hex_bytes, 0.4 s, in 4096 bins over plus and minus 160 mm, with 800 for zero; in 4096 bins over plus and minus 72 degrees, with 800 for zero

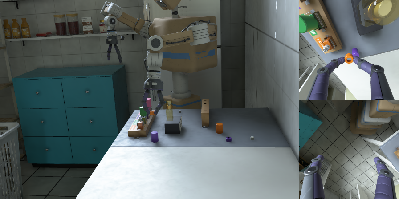R -244 310 2097, 0 100 0, 58 0 -82, 126, tips 0 -74 146, 0 74 147. L -21 460 1438, -12 97 -23, 90 0 -43, 18, tips 0 18 146, 0 -17 146. Base. Camera 581, -2 27 96, 100 7 0

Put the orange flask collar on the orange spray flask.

7FF7F680380080080000080080080080080080088151E7997987FB675FA080080080080080D7F9800800800
